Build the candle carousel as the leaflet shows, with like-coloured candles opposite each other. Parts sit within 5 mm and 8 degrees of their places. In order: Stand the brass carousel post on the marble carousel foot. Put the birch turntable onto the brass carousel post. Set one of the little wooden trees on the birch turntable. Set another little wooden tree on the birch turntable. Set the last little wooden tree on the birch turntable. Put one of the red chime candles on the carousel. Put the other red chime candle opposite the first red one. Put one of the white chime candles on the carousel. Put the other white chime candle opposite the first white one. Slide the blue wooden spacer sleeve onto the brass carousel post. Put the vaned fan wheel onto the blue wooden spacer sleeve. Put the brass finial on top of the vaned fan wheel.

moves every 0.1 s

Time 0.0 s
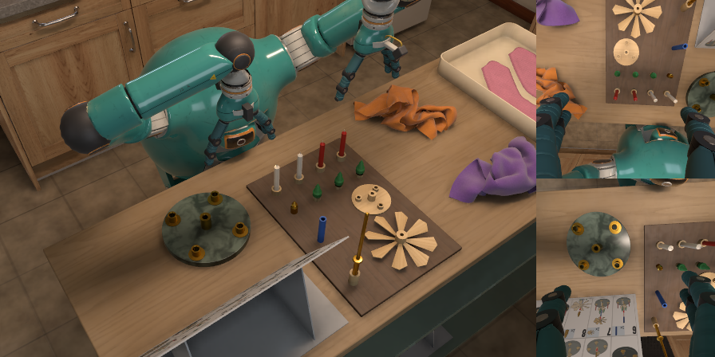C548 R481712464500600501582499557126t500425646i512574647m488574647e414676438 L549695494500600500417500443126t500575645i512426647m488426647e574672555

hold
R500497500e503503496 L500497501
R499491501499500500500e509504491 L499490501e499491501
R499483501e512501490 L499482501499500500500e497483502
R500475501499500499500e513496492 L499475501499500499500e496478502
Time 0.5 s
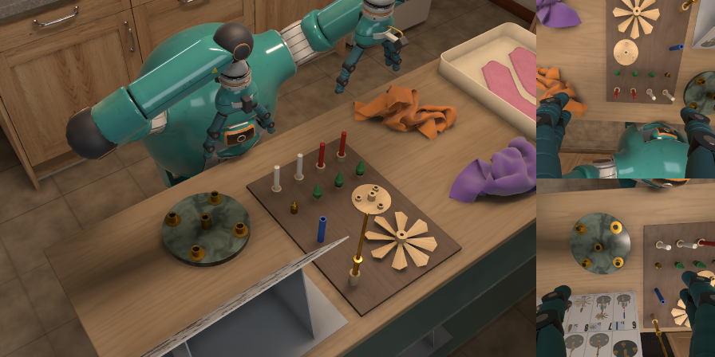C548 R481706464501600500582499557126t500425646i512574647m488574647e417677436 L549689495500600499417500443126t500575645i512426647m488426647e574668555

R500471501e513492495 L499471502e494475501
R499472501e509487498 L498471501e494474502
R499476501e506484500 L499475501e496476503
R500477501499500500500e503483502 L500477501499500500500e497477503
R500478501e503483503 L500479501e497479503
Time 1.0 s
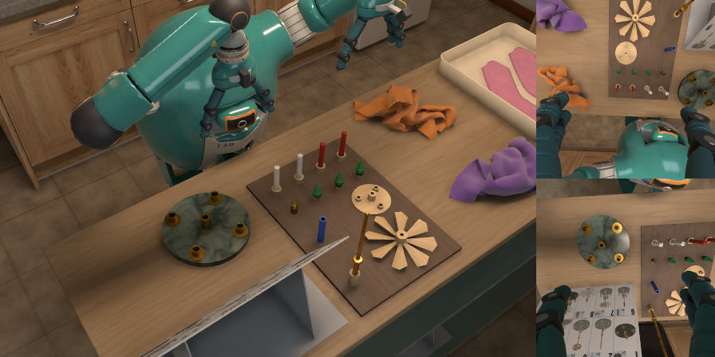C548 R480692465502600499582499557126t500425646i512574647m488574647e421670435 L548674496501600498418500443126t500575645i512426647m488426647e571655556

R500479501e501484504 L500480500e496479502
R501482499e499483505 L500482499e495480501
R501486498501500501500e496484507 L501486497501500500500e495482501
R502496497502500501500e495489505 L503497496502500501500e497488500
R502502497 L503503496
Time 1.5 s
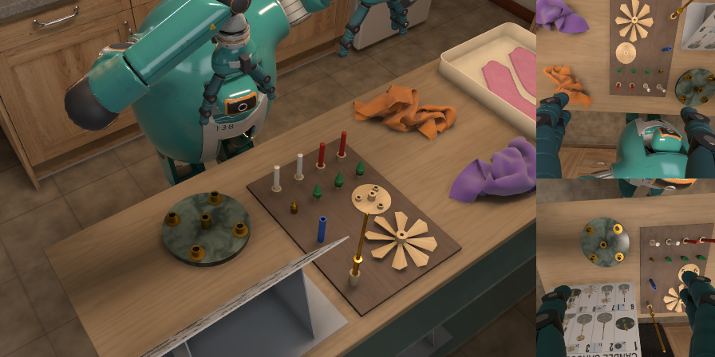C548 R481685464501600500582499557126t500425646i512574647m488574647e420661438 L549668495500600500417500444126t500575645i512426647m488426647e568645557

R502504497 L502505497
hold
hold
R499498502500500500500 L499497502
R499499501 B499500497
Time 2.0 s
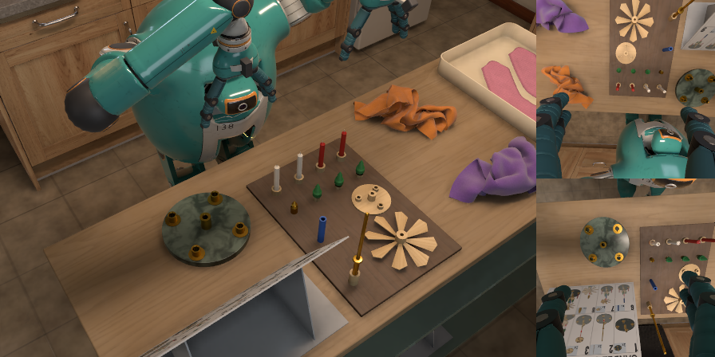C548 R481686464501600501582499557126t500425646i512574647m488574647e420662438 L549669494500600500417500444126t500575645i512426647m488426647e569645557

B496500487
B492499473
B488499458
B485499446
B482499437
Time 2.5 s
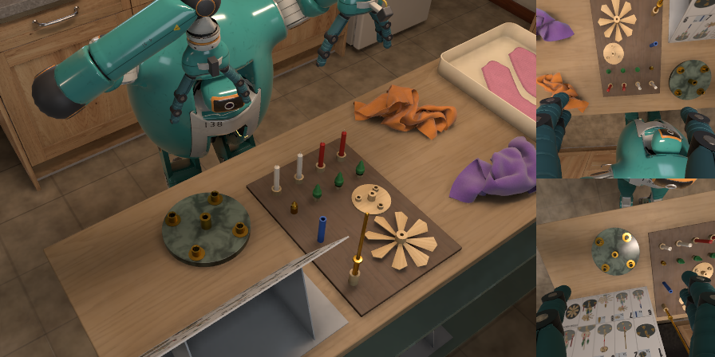C548 R465686466501600501589499545126t500425646i512574647m488574647e403662446 L536669486500600500410500456126t500575645i512426647m488426647e565645547

B480499431
B479500427
B480500429
B481499433
B484499442
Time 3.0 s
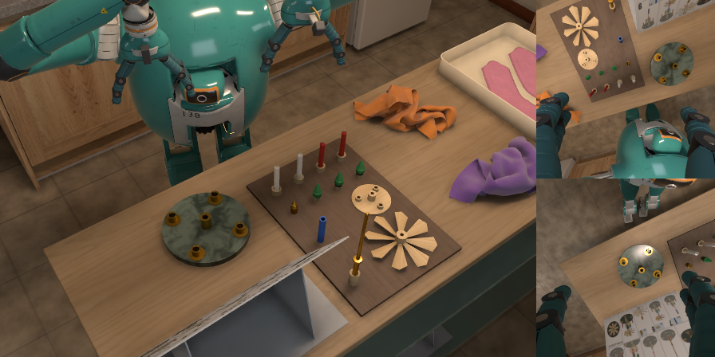C548 R436686475501600500598499521126t500425646i512574647m488574647e372662472 L510669477500600500402500480126t500575645i512426647m488426647e554645528

B487499453
B490500465
B495500481
hold
hold
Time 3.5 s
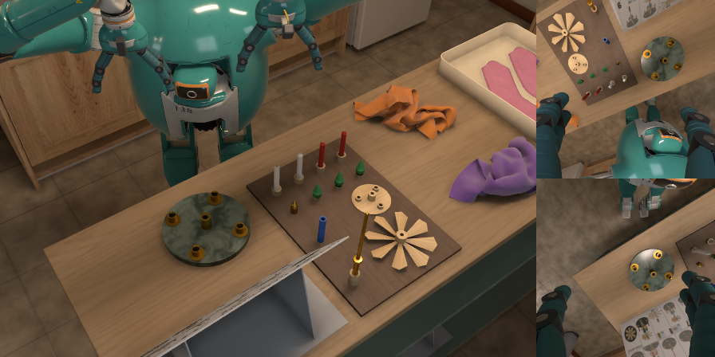C548 R427685480501600500599499512126t500425646i512574647m488574647e361662486 L502668475500600500401500489126t500575645i512426647m488426647e548645521

hold
hold
hold
hold
hold
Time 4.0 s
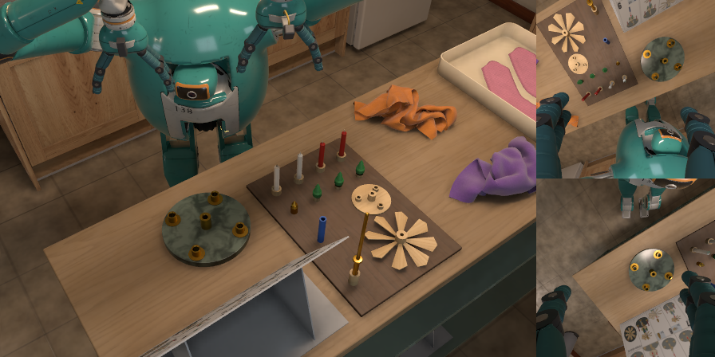C548 R427685480501600500599499512126t500425646i512574647m488574647e361662485 L502668475500600500401500489126t500575645i512426647m488426647e548645521

R492500496500503500500e491497506 L503507496t500497500i500504500m500504500e502499503
R482500492500507500500e481493513 L507514492500498500500t500488500i500512500m500512500e504499505
R471499489500511500500e471489522 L513524486501490500500t500488500i500512500m500512500e506499507
R463500487500514500500e466488529 L517533481502483499500t500490500i500511500m500511500e506504501
R458499487500516500500e465490532 L520538478502476499500t500493500i500511500m500511500e509510498
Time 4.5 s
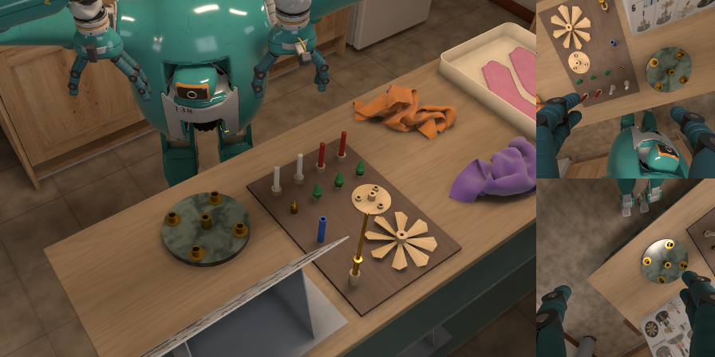C548 R414685475501600500600499494126t500425646i512574647m488574647e350658494 L508680468501600502404501472105t500562646i512440647m488440647e550645523

R456501488500516500500e468499527 L522542477503471500500t500494500i500511500m500511500e510515494
R455500491500516500500e470505523 L522540478504469500500t500494500i500511500m500511500e506514492
R456500494500516500500e474507521 L521537479504469500500t500494500i500511500m500511500
R455500497500516500500 L519535480503468500500t500493500i500511500m500511500
R455499500500516500500 L518533482503468501500t500492500i500511500m500511500
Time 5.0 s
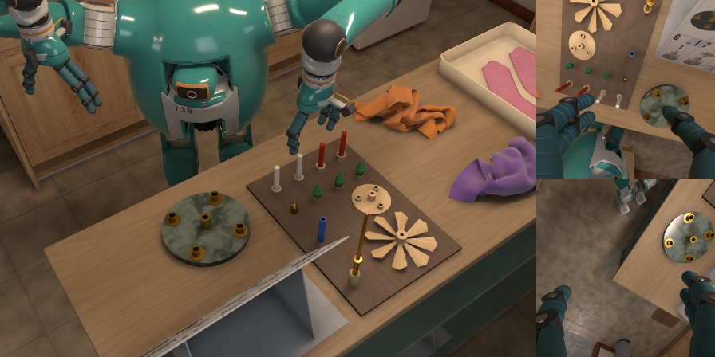C548 R389686471501600500594499465126t500425646i512574647m488574647e334660507 L519701457497600509436505424078t500552646i512457647m488457647e554652519

R456500503500516500500 L519533482503468501500t500491500i500512500m500512500
R460500504500515500500e480506526 L519531483503468502500t500491500i500512500m500512500
R468500505500511501500e485503523 L519532483503468502500t500491500i500512500m500512500
R480500504500507501500e491500517 L518531484502468502500t500491500i500512500m500512500
R491500502500504501500e496500508 L518531483502468503500t500489500i500506500m500506500
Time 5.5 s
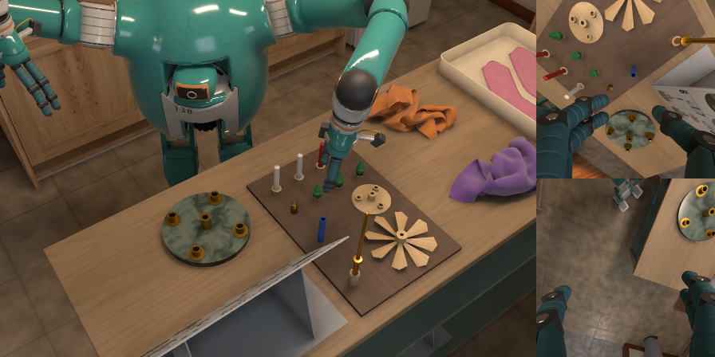C548 R372686473501600500584499446126t500425646i512574647m488574647e325663519 L529718449488599510490509401047t500539646i512474647m488474647e556661515

L519531483501468503500t500488500i500505500m500505500
L519533483501469503500t500487500
R500500500 L519533483501468504500t500496499i500505499m500505499
L520536482500468504500t500487495i500512496m500512496
L521536481499469503500t500495499i500503499m500503499
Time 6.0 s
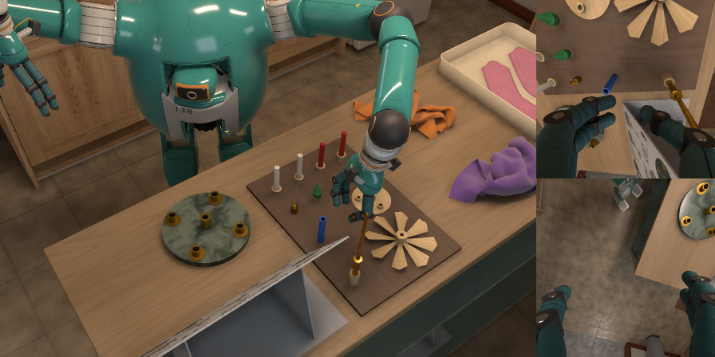C548 R372685473500600500584500445126t500425646i512574647m488574647e325663519 L539737439478597501547512412022t500523644i512483645m488483645e560670512

L522539480500469503500t500486497i500508498m500508498
L521540478499471503500t500502502i500494502m500494502
L517538478499477503500
L513533480499483502500
L506524484499490501500
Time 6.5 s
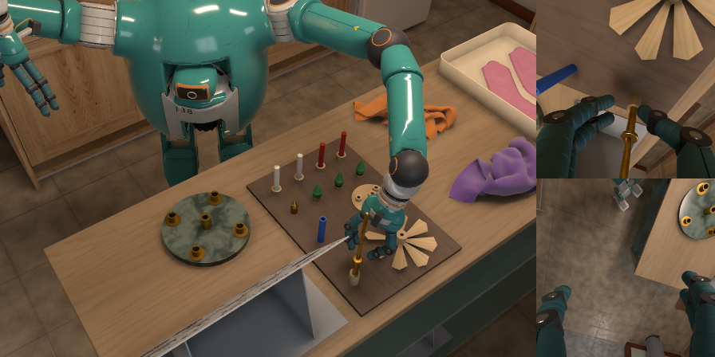C548 R372686473500600500584500445126t500425646i512574647m488574647e325663519 L548756428475596490579515440026t500522645i512479646m488479646e559682507

L502514488499496500500
L499506493
L499502498
hold
hold
